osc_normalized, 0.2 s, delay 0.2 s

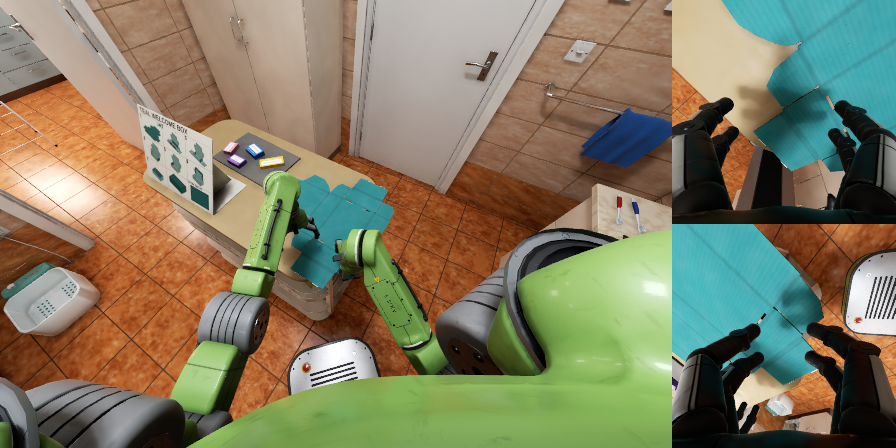R 375 -115 943, 33 5 -94, -94 7 -33, 49, tips 18 -33 147, 18 33 147, -18 33 147, -18 -33 147. L 497 20 935, 0 -1 -100, 15 -99 1, 110, tips 18 63 147, 18 -63 147, -18 -63 147, -18 63 147. Base. Head -14 57. Camera 99 -16 1602, 53 -13 -84, -24 -97 0

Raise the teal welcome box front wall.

[0.000, -0.003, 0.000, 0.000, 0.000, 0.000, 0.22, 0.000, 0.000, 0.000, 0.000, 0.000, 0.000, 0.000, 0.000, 0.000, 0.000, 0.000, 0.000, 0.000, -0.003, 0.000, 0.000, 0.000, 0.000, -0.75, 0.000, 0.000, 0.000, 0.000, 0.000, 0.000, 0.000, 0.000, 0.000, 0.000, 0.000, 0.000, 0.023, -0.348, 0.121, 0.000, 0.000]
